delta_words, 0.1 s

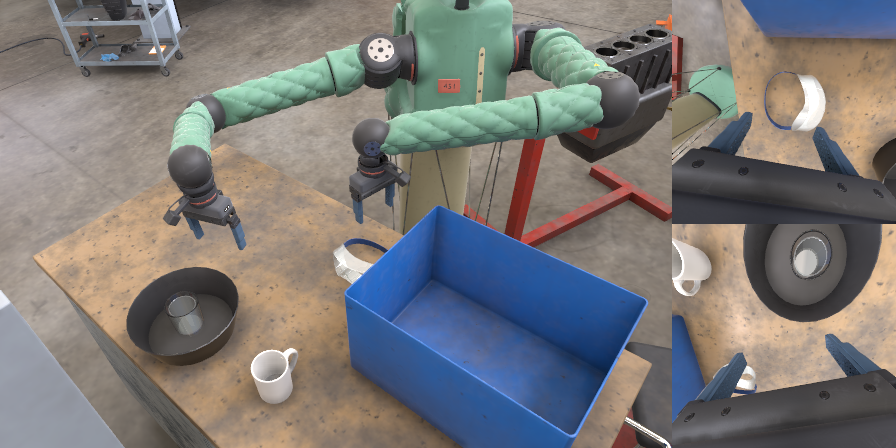R -323 798 849, 7 100 2, -91 6 41, 110. L 40 826 955, 1 100 1, -80 1 -59, 85. Camera 1035, -5 67 74, 100 7 0

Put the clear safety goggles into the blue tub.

R right 0 tipaway 0 L left 31 down 36 near 19 tipnear 1 ccw 3
